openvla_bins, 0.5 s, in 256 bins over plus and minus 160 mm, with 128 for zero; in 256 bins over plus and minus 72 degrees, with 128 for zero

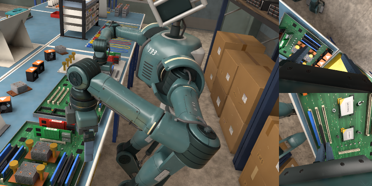R -204 -43 1215, -10 86 50, -99 -14 3, 6. L -152 133 654, -12 86 50, 37 51 -78, 110. Base. Camera 679, 12 -86 -50

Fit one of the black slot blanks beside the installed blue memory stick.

127 163 109 128 128 128 0 128 128 128 128 128 128 255 128 128 128
